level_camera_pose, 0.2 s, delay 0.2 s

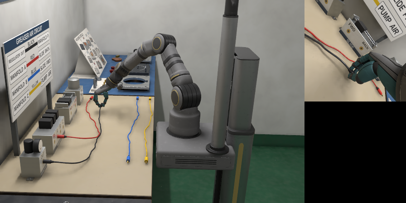R -245 695 1767, -2 100 5, -100 -2 -7, 7, tips 13 28 104, 21 47 105, 4 49 105. Base. Camera 1558, 1 35 93, 100 -3 0
R439674692498600505400498493007t500500500i500500500m500500500 B500500500

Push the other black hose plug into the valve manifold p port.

R439667672497600504405499468000t503522491i498490496m500489495
